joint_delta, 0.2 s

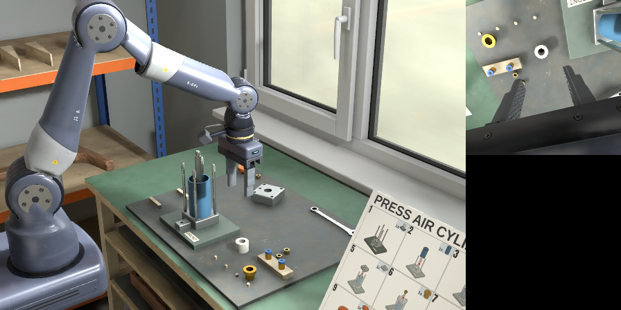R joints 16 32 85 1 63 -18, 495 -125 187, 0 1 -100, -3 100 1, 54. Torso joints 471. Base. Camera -233 -1166 826, 52 76 -40, 82 -57 -2

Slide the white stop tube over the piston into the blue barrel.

R504554523494425500500 B500500500
